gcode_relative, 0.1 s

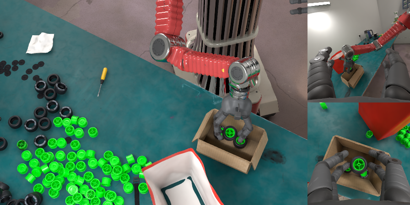R 674 -217 890, 45 -25 -86, -35 -93 9, 48, tips 18 -32 146, 18 32 146, -18 32 147, -18 -32 147. L 467 54 1151, 0 -100 -7, -91 3 -41, 126, tips 18 74 147, 18 -74 147, -18 -74 147, -18 74 147. Camera 1237 -503 2241, -48 4 -88, 22 97 -7

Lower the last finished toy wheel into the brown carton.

T1 G91 G1 X1.5 Y1.1 Z-5.9 A-0.6 B1.1 C-1.9 S48.5
